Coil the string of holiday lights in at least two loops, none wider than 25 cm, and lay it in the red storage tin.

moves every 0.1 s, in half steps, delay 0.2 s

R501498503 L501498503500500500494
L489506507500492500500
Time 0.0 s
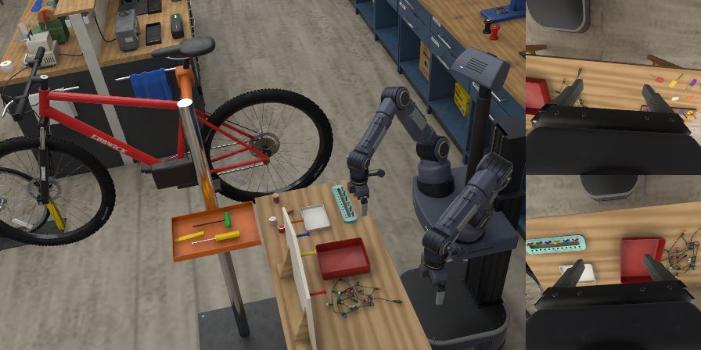C540 R550900662500600500515500401110e595814721 L595893544500600500516500401110e650810594

L467518515500480500482
L441534525501464503500
L419544533501452503483
L407552537501444503500
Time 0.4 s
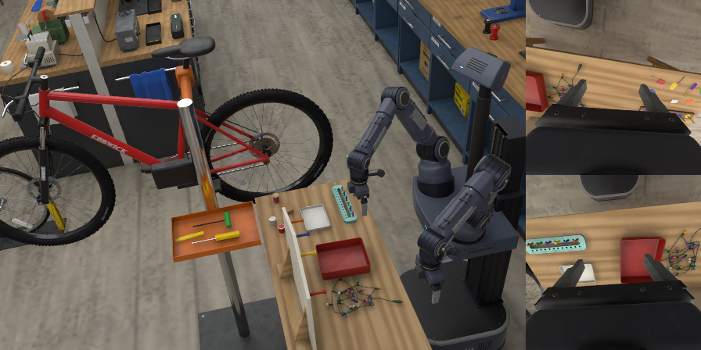C540 R550900662500600500516500401110e595814720 L590896546500600500525500403092e648810593

L403554537501442503489
R503500502 L406552536502444504500
L405552538502442504489
L404552535501442503500
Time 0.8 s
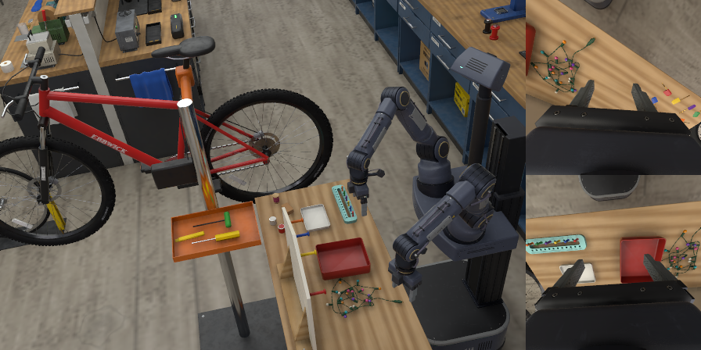C540 R550900662500600500516500401110e595814720 L570907553498600501561502421070e636814588

L404552535501442503489
L403554537501442505500
L406554536501442505489
L407552535501442503500
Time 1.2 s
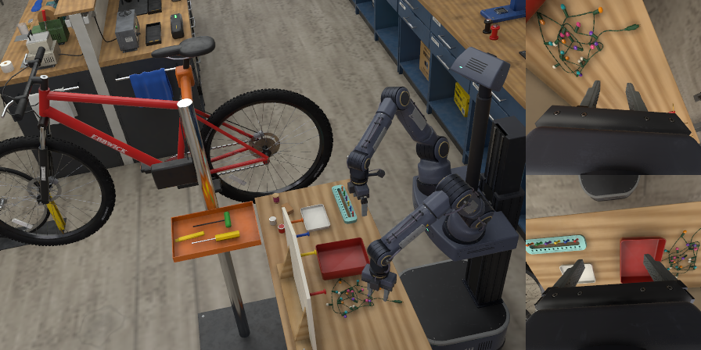C540 R550901662500600500516500401110e595814720 L549919561497600501588504453047e618822587

L407552535501444503492
L414548534501448503500
L423542531501454503496
L439532524500462504500
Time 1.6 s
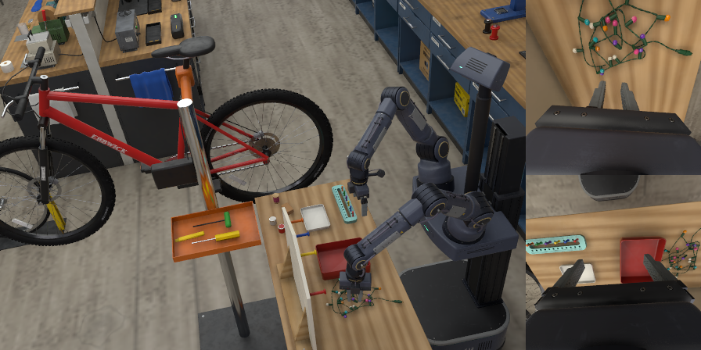C540 R550901662500600500516500401110e595814721 L529930568495600500600505493028e600833591

L456524518500472504500
L476512509501484503500
hold
hold
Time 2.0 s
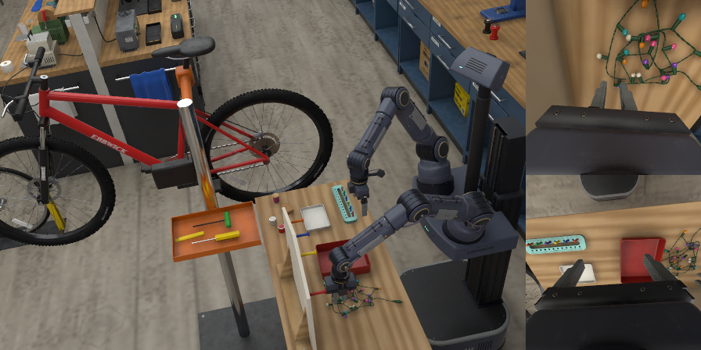C540 R550901662500600500516500401110e595814721 L517937573493600499598507518024e589843596

hold
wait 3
L503496502
hold
hold
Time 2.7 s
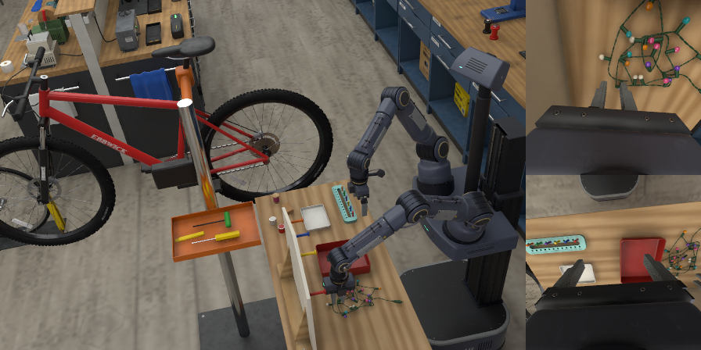C540 R550901662500600500516500401110e595814721 L517938573493600499598507519024e588844596

hold
L496510507499500497500
L488522512500502496495
L480534514500506493500
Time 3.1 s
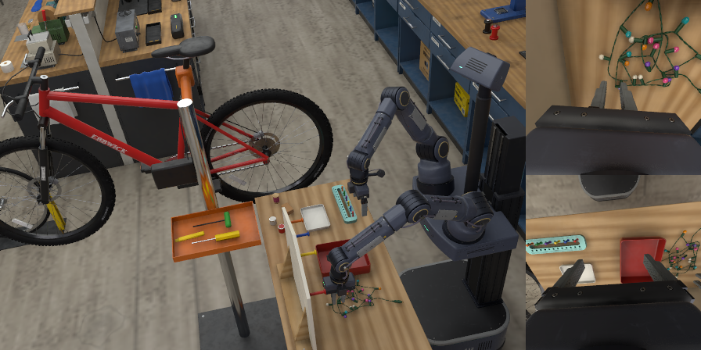C540 R550901662500600500516500401110e595814721 L517937573493600499598507519024e588843596

L479540515501508491500
L483542513500506493500
L490538508500502496500
L498530503
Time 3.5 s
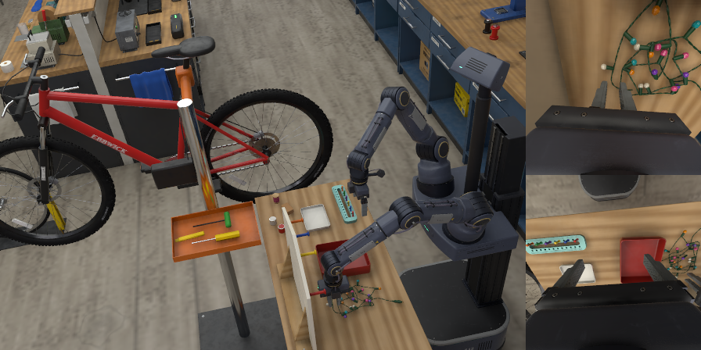C540 R550901662500600500516500401110e595814721 L513945575499600500599501515019e582852597

L502522501
L502510501
hold
hold
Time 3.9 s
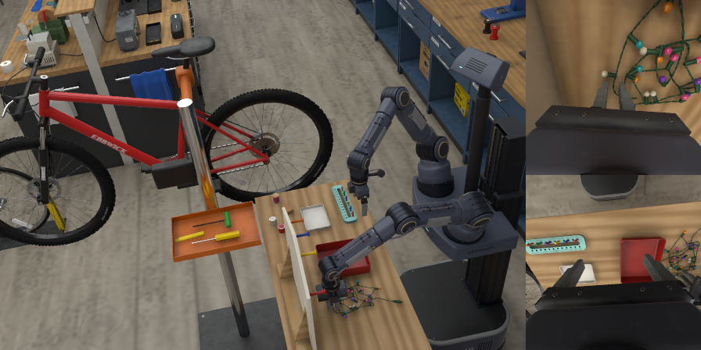C540 R550901662500600500516500401110e595814721 L512952576500600500599500514019e579858597

hold
hold
L502500501
L502504501
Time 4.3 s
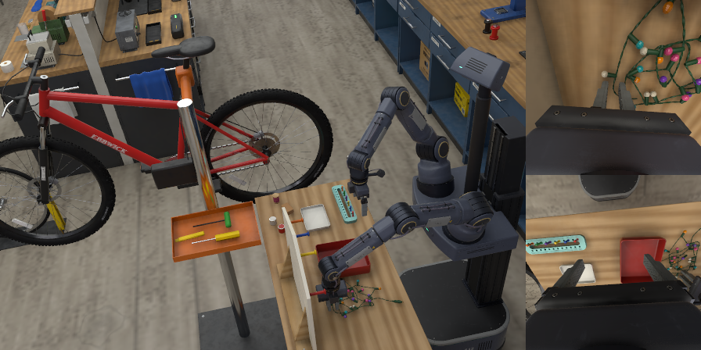C540 R550901662500600500516500401110e595814721 L512951576500600500599500514019e579859597

L502508501499502502500
L502508501
L502498501500500500500
L502494501
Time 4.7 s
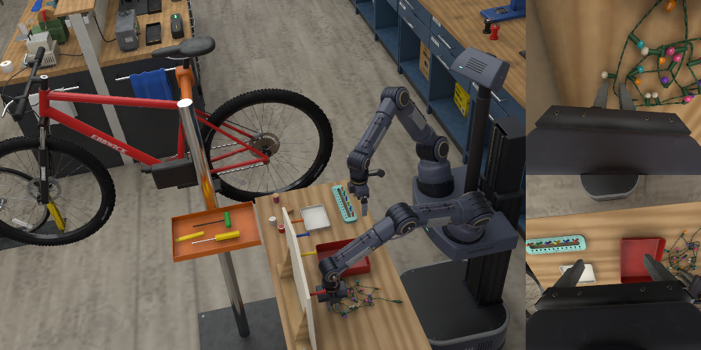C540 R550901662500600500516500401110e595814721 L512953576500600500599500514019e579859597

hold
hold
hold
hold
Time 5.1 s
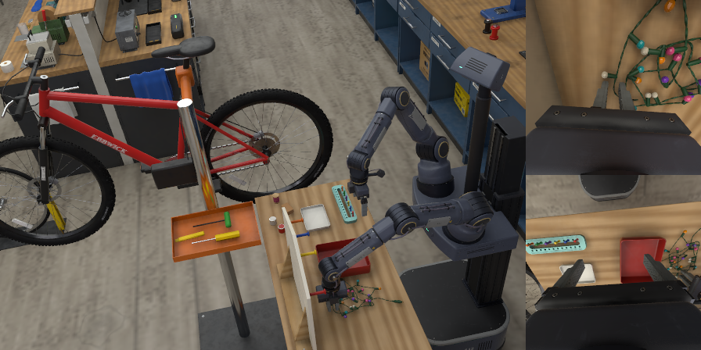C540 R550901662500600500516500401110e595814721 L512952576500600500599500514019e579859597

hold
L501498503500500500481
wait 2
L503496502
hold
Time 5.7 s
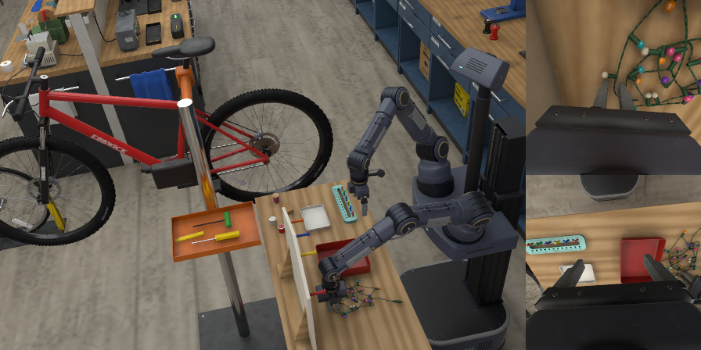C540 R550901662500600500516500401110e595814721 L512952576500600500599500514014e579859597

hold
hold
hold
hold
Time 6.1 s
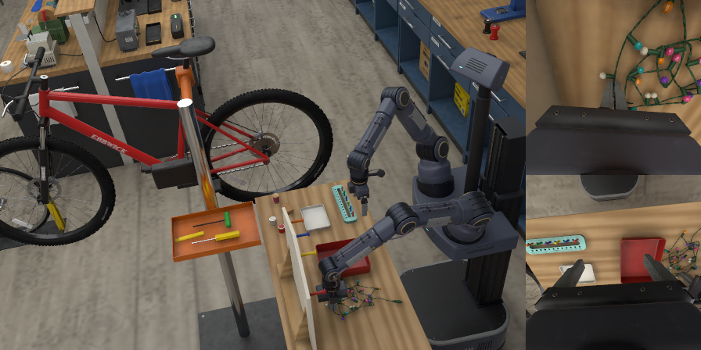C540 R550901662500600500516500401110e595814721 L512952576500600500599500514002e579859597

L502498501
hold
hold
hold
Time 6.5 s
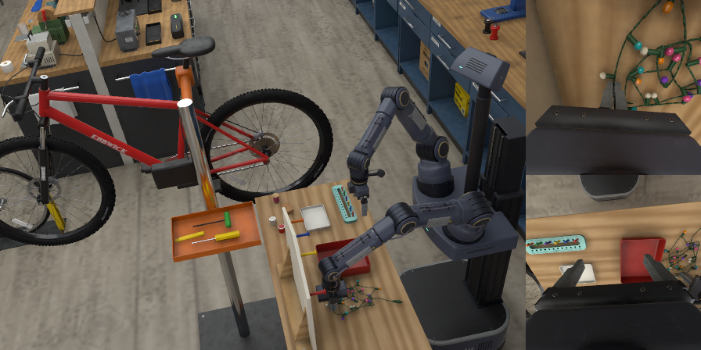C540 R550901662500600500516500401110e595814721 L512952576500600500599500514002e579859597

hold
hold
hold
hold
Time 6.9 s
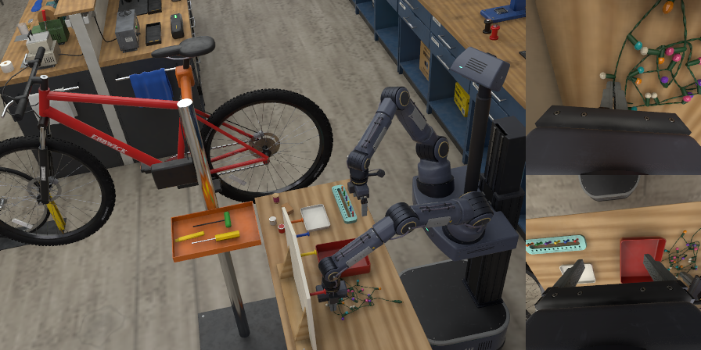C540 R550901662500600500516500401110e595814721 L512952576500600500599500514002e579859597

hold
hold
hold
hold
hold
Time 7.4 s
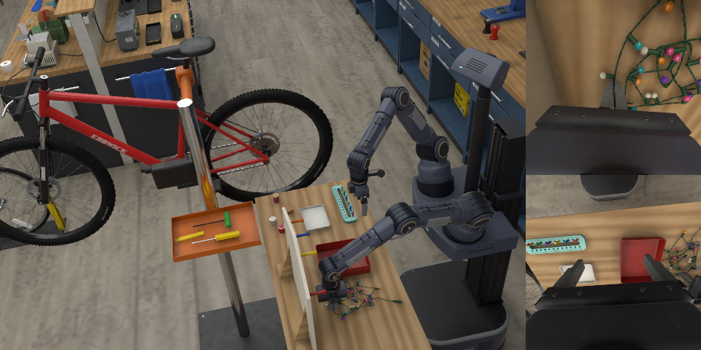C540 R550901662500600500516500401110e595814721 L512952576500600500599500514002e579859597

hold
hold
hold
hold
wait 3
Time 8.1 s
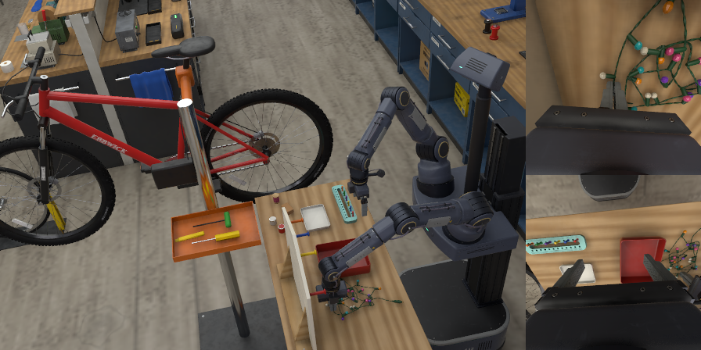C540 R550901662500600500516500401110e595814721 L512952576500600500599500514002e579859597

hold
hold
hold
hold
hold
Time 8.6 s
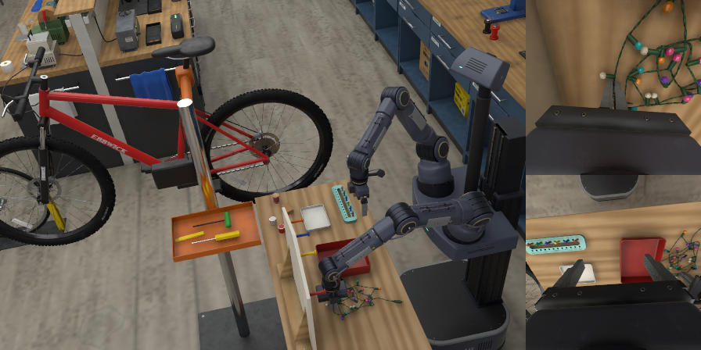C540 R550901662500600500516500401110e595814721 L512952576500600500599500514002e579859597

hold
hold
hold
L501498503502502501500
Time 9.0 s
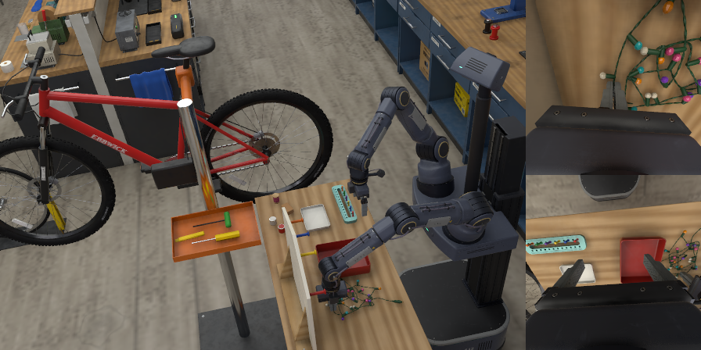C540 R550901662500600500516500401110e595814721 L512952576500600500599500514002e579859597

L499498509501506503500
L498496515499510506500
L493494524497518510500
L490492529496526514500
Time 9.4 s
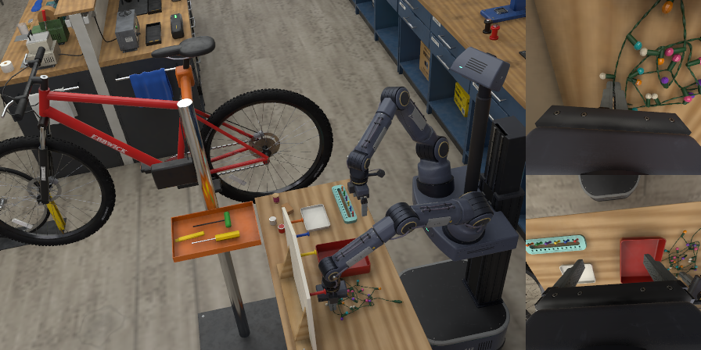C540 R550901662500600500516500401110e595814721 L511952577499600500599501511002e579859597

L490494524494532517500
L490492517490538520500
L491492511489540519500
L490490508490540517500
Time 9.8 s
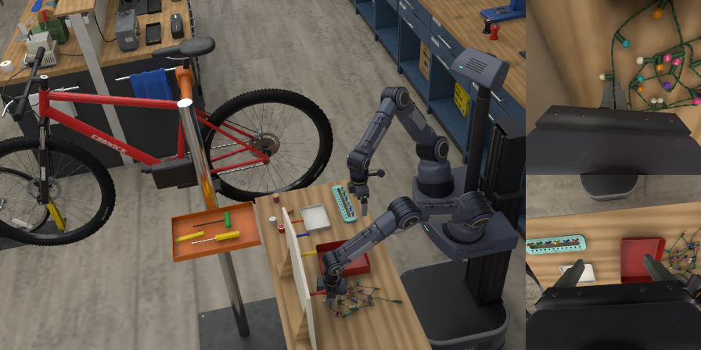C540 R550901662500600500516500401110e595814721 L509951582488599498599512491002e581853599

L491488506491540515500
L494486506489542514500
L497480505487542511500
L500478504487542506500
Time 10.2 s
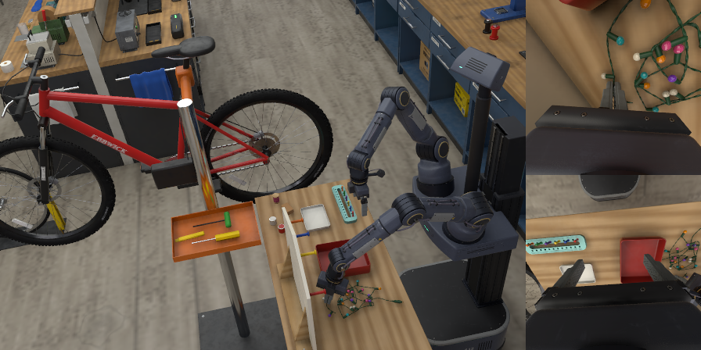C540 R550901662500600500516500401110e595814721 L507950583475597496589522461002e585848597

L500476504485542505500
L501478503485540505500
L501478503488534504500
L502484501492526502500
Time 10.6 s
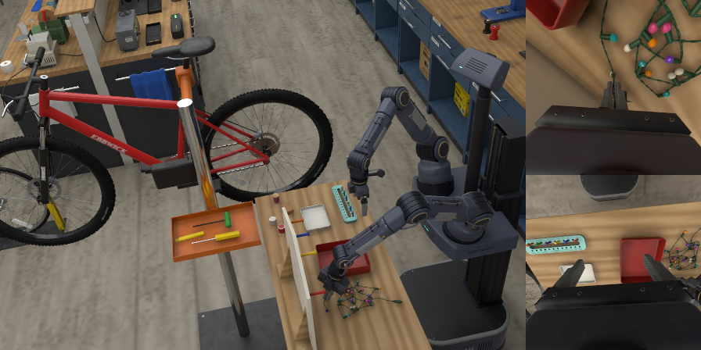C540 R550901662500600500516500401110e595814721 L506945584468595495572521433002e588844595

L502490501495514501500
hold
hold
L503498502500500500500
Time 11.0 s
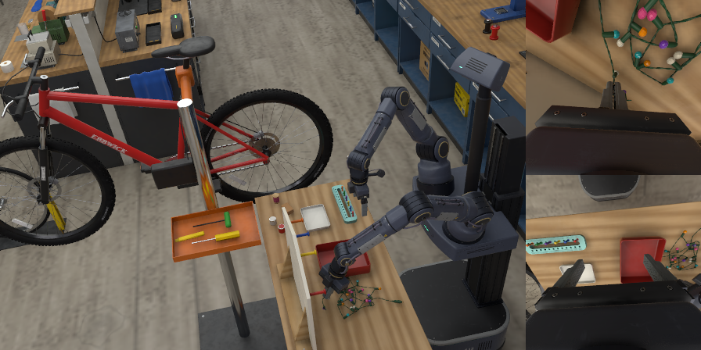C540 R550901662500600500516500401110e595814721 L506943584466594495560518422002e590842593

hold
hold
hold
hold
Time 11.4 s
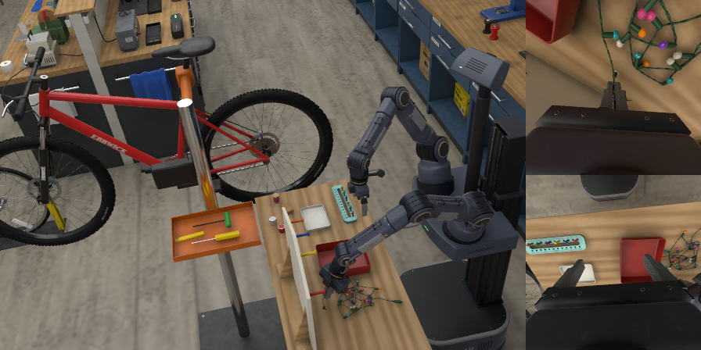C540 R550901662500600500516500401110e595814721 L506943584466594495560518422002e590842594

hold
hold
hold
hold
hold
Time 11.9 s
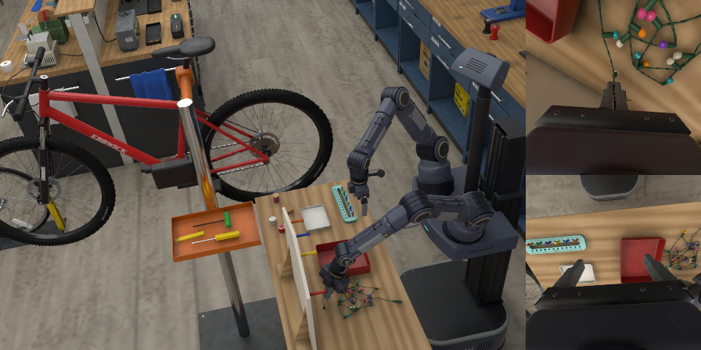C540 R550901662500600500516500401110e595814721 L506943584466594495560518422002e590842594

hold
R502494501 L501494503
R502482501e498486499 L501482503e498490496
R502466501e498468499 L502464501e498472496
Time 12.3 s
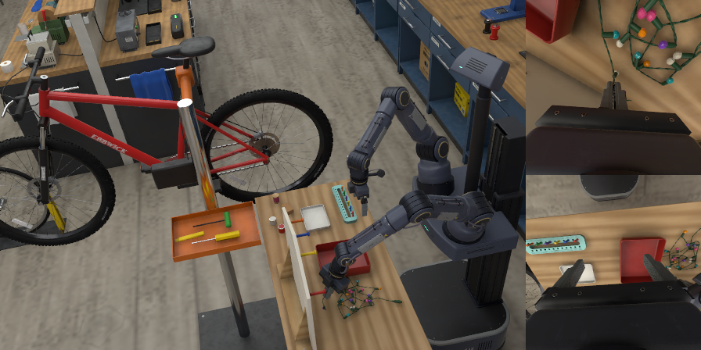C540 R550901662500600500516500401110e595814721 L506943584466594495560518422002e590842594

R503452502e498456499 L503450499e499458497
R502448504e500456500 L502446501e500456500
R502450501e500458500 L501450503e500458500
R502454501e498460499 L501454503e497460501
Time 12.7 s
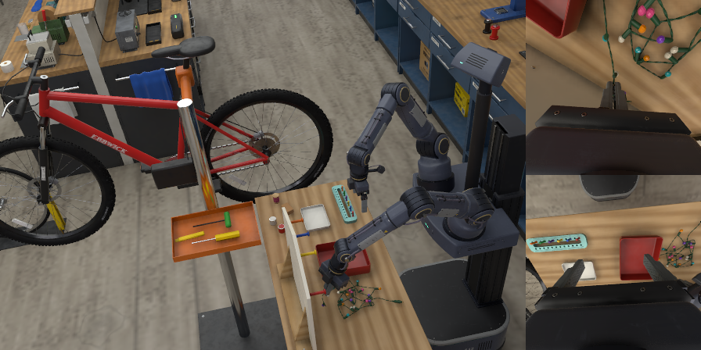C540 R550894662500600500516500401110e595808721 L506936584466594495560518422002e591836593

R502468501e495462497 L502466501e494466499
R501484503e493474496 Le494482499
hold
hold
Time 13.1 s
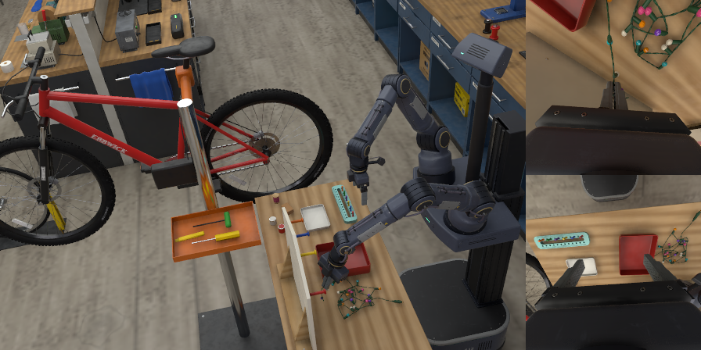C540 R550885662500600500516500401110e595799721 L506927584466594495560518422002e591827593

hold
hold
hold
hold
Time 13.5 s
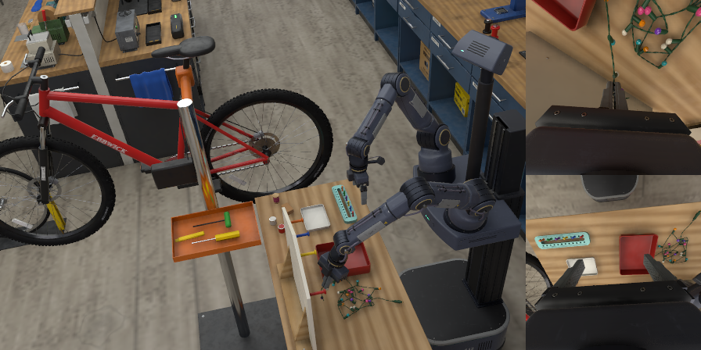C540 R550885662500600500516500401110e595798720 L506927584466594495560518422002e590826593

hold
hold
R501500498499496502500 L511484504497504501500
R500500493498490503495 L522466511493506503500
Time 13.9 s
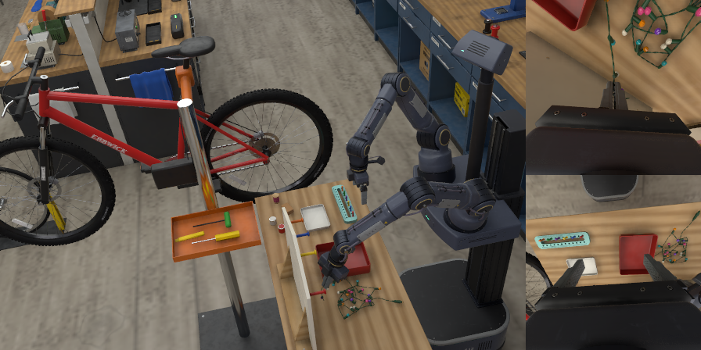C540 R550885662500600500516500401110e595798720 L506927584466594495560518422002e590826593

R498500487495482504500 L535446516487508506500
R495502485494478506491 L546432521484512507500
R491504480493472508500 L555416524481516507500
R490504473493466508495 L561402527478516510500
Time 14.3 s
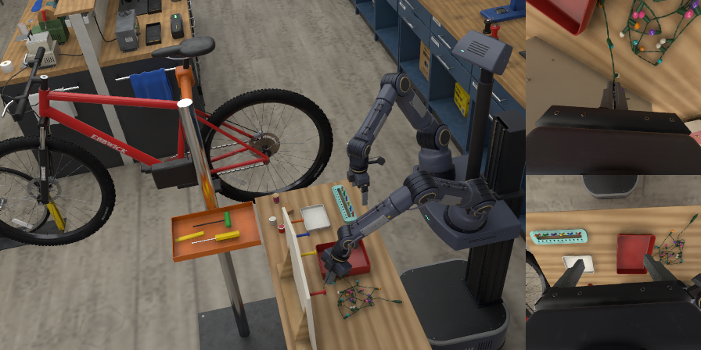C540 R549885660498600498523499403110e595798720 L510921586463593492556515419002e594819595

R490504473492464509500 L561392527478518513500
R489504475492464509495 L555390524481518512500
R490504470492464509500 L545384518482518515500
R490504470491464511495 L535380512485518517500
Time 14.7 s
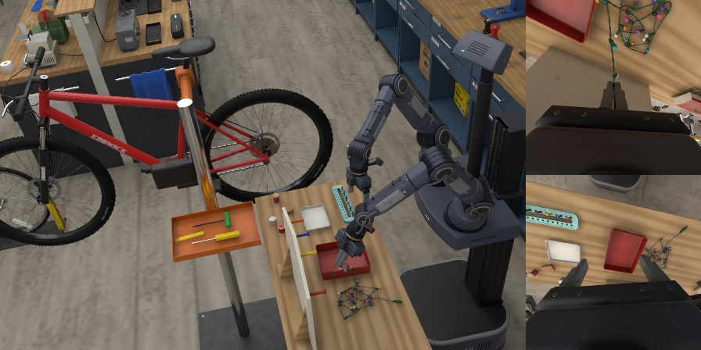C540 R547886655494600493544496410096e592800720 L522902591455588484545507411002e611802603

R490506470491462511500 L526374507489518519500
R490504470490462508495 L519372504491518518500
R491504469490462508500 L512372500493518519500
R490504470491462511495 L510370499494518522500
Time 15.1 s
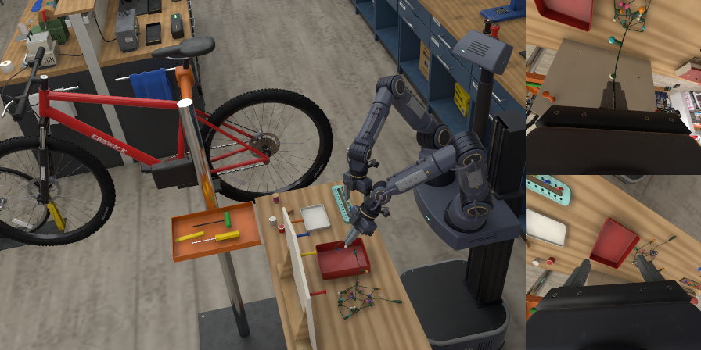C540 R544887649490598485567495426086e590801720 L530877593442579482532502405002e633793604

R491504469491464511500 L507372500494516522500
R491504469489464510495 L505368499495514523500
R491506469488468509500 L503370499495512523500
R490508470486470508500 L502370501496510526500
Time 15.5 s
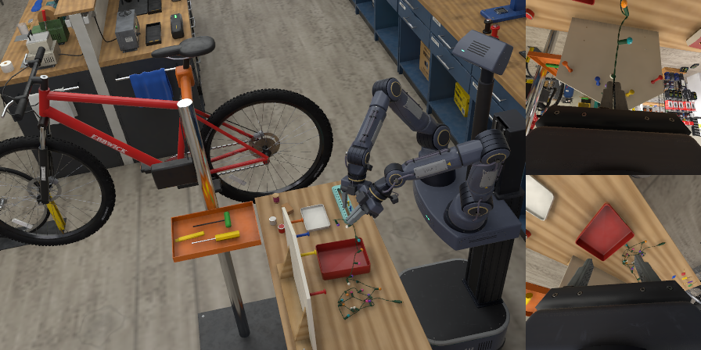C540 R542888642489596476585497448076e586804720 L532850593429569486520501402002e650791600

R491508469483474509500 L500366500497508528500
R491510469481478507500 L500370500498506527500
R490512466480482506500 L498370499498506527500
R491514464478484505500 L498370499498506527500
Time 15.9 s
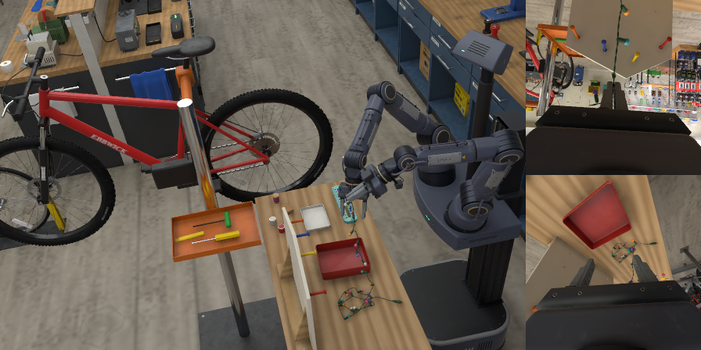C540 R540890635490593464595498468071e581808721 L532822592417554490512501401002e659792599

R489514463476486504500 L498368499499506529500
R489516463475488503500 L500366500499506529500
R489516463475490503500 L502364501497506528500
R491516464474490505500 L502368501498506527500
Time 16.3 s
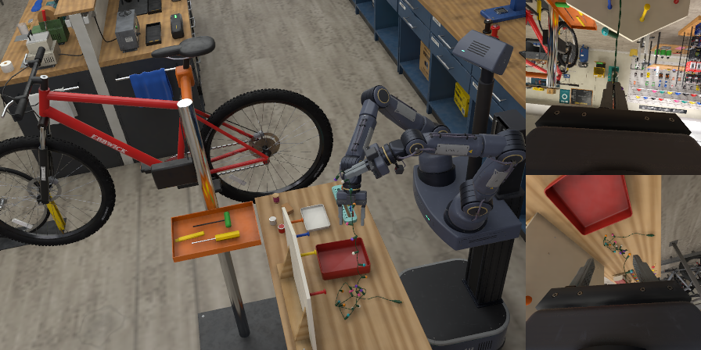C540 R537893627492586449598498481071e575814723 L531795592407537494508502400002e662792599

R492514463472488504500 L500368500499506529500
R491514464473488502500 L500366500499506529500
R489514463475490503500 L502368501497506528500
R491514464475490503500 L504370500498504527500
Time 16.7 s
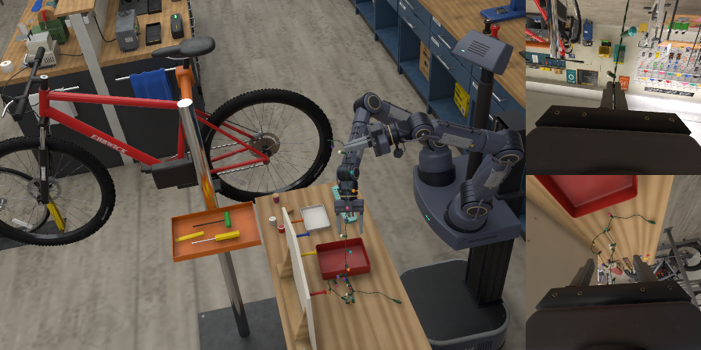C540 R535897619494574433599498489071e567824725 L531767591402518498503502400002e658792599

R493512470476490504500 L504382500499504525500
R493508477479492504500 L503402502498504522500
R495506481485494502500 L503424502499504518500
R498504487490496501500 L502448501500502512500
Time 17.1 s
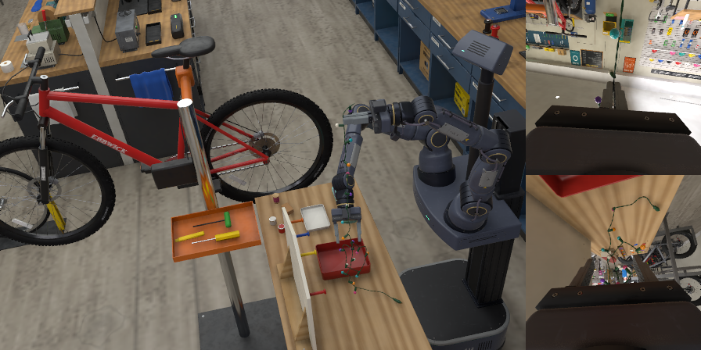C540 R532900611498561421600499497071e559839728 L531741591400500501499501400002e649791601

R500502493 L503470499500500507500
R500500500497500501500
hold
hold
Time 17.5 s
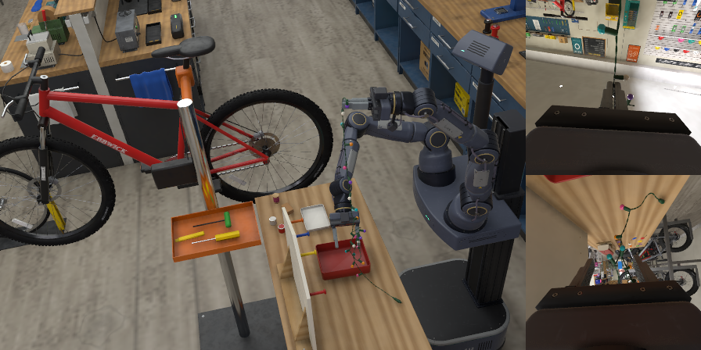C540 R531902608500555416600500501071e556847728 L531729590401490503497500400002e642791602

hold
L502498504
R503498502
R505498503
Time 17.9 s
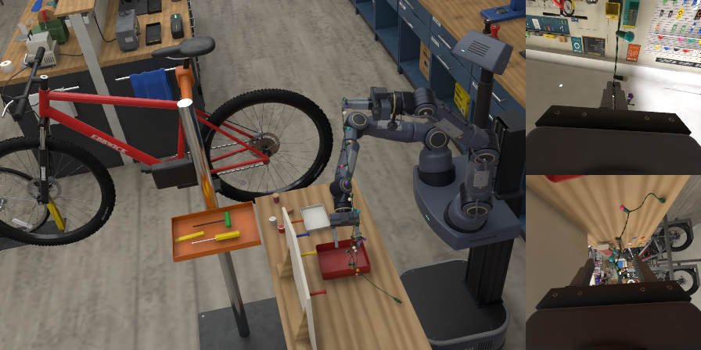C540 R531902608500554416600500501071e556847728 L531729590401490503497500400002e642791602

hold
hold
R502498501
hold
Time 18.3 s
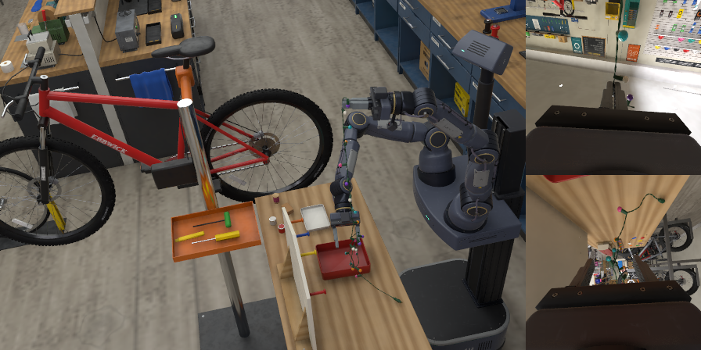C540 R532902608500554416600500501071e556847729 L531729590401490503497500400002e642791602

hold
hold
hold
hold
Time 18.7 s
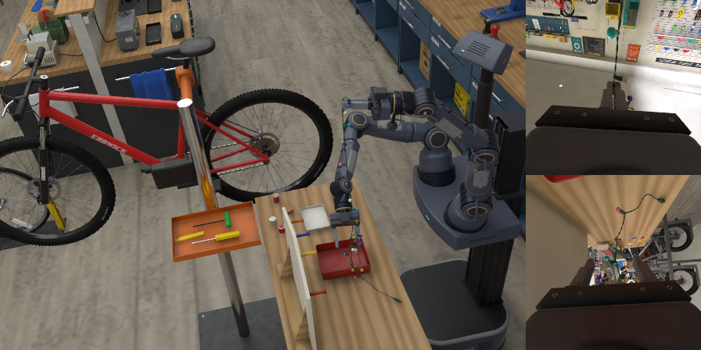C540 R532902608500554416600500501071e556847729 L531729590401490503497500400002e642791602

hold
hold
hold
hold
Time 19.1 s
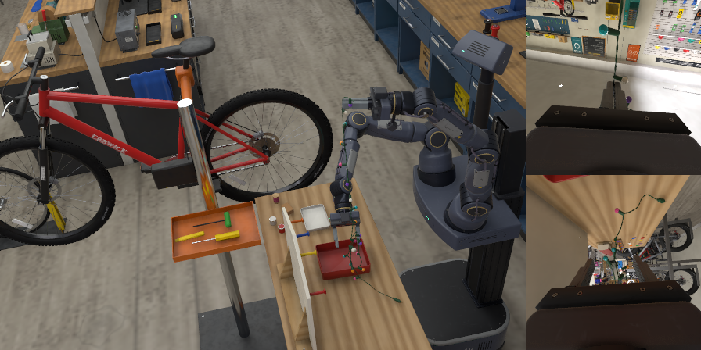C540 R532902608500554416600500501071e556847729 L531729590401490503497500400002e642791602

hold
hold
hold
hold
